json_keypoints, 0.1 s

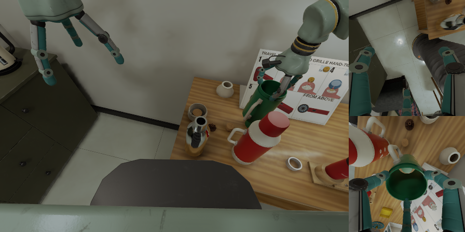R 502 -353 264, 0 -1 -100, 94 -35 0, 84, tips 0 -49 146, 42 24 146, -45 26 146. L 398 215 450, 0 0 -100, 0 -100 0, 142, tips 0 82 147, 71 -41 147, -71 -41 147. Base. Camera 98 0 654, 57 1 -82, 2 -100 0
{"right": {"points": [502.1, -352.5, 383.9, 453.3, -335.2, 263.8, 550.7, -371.2, 263.9], "thumb": [0.0, -49.5, 146.1], "index": [42.4, 24.1, 146.4], "middle": [-44.6, 25.9, 146.2]}, "left": {"points": [397.9, 215.0, 570.2, 397.7, 133.9, 450.2, 397.3, 296.0, 450.2], "thumb": [0.0, 82.0, 146.6], "index": [71.1, -41.0, 146.5], "middle": [-71.1, -41.0, 146.5]}, "base": [0.0, 0.0, 0.000]}

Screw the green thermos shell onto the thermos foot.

{"right": {"points": [523.5, -275.9, 381.1, 478.9, -272.6, 261.1, 567.5, -279.7, 261.0], "thumb": [0.0, -10.6, 134.3], "index": [-4.5, -2.3, 123.8], "middle": [3.5, -2.9, 124.4]}, "left": {"points": [398.0, 215.4, 570.1, 397.8, 134.2, 450.2, 397.4, 296.3, 450.0]}, "base": [-0.1, 0.0, 0.000]}
